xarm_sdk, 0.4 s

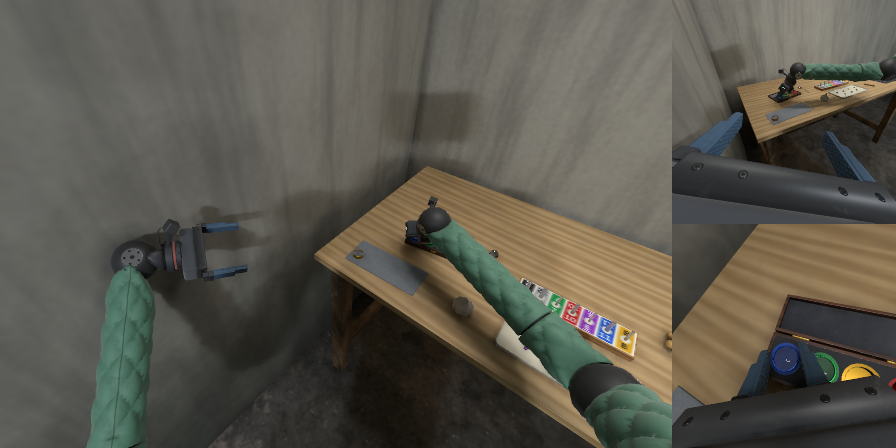R 967 -236 34, 63 1 -78, 1 -100 0, 39. L 672 267 236, 44 -88 -19, -88 -38 -29, 110. Camera 147 4 765, 76 4 -65, 5 -100 0
right.set_servo_cartesian([966.8, -236.1, 33.7, -179.6, -39.1, 0.4])
right.set_gripper_position(301)
left.set_servo_cartesian([671.8, 266.6, 235.8, -123.9, -69.8, -121.3])
left.set_gripper_position(850)

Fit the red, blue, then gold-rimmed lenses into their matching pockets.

right.set_servo_cartesian([965.7, -232.1, 47.9, -179.6, -39.0, 0.9])
left.set_servo_cartesian([671.7, 266.6, 236.0, -123.8, -69.8, -121.4])
